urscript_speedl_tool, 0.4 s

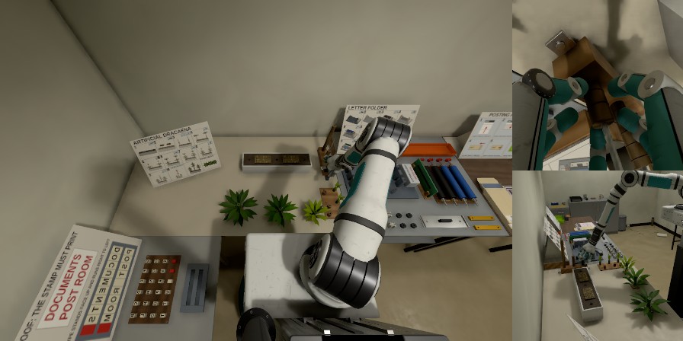R 442 974 658, 0 87 49, 0 -49 87, 42, tips 0 -29 147, 28 -9 146, 17 23 146, -17 24 146, -27 -9 146. Base. Head 0 57. Camera 1049, 0 84 54, 100 0 0

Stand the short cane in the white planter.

speedl(in_tool([0.000, 0.000, 0.000, 0.00, 0.00, 0.00]), a=5)
rq_move(225)
set_thumb([0.000, 0.035, 0.000])
set_index([-0.032, 0.009, 0.000])
set_middle([-0.020, -0.026, 0.000])
set_ring([0.016, -0.025, 0.000])
set_little([0.031, 0.011, 0.000])
set_base([0.000, 0.000, 0.000])
set_head([0.00, 0.00])
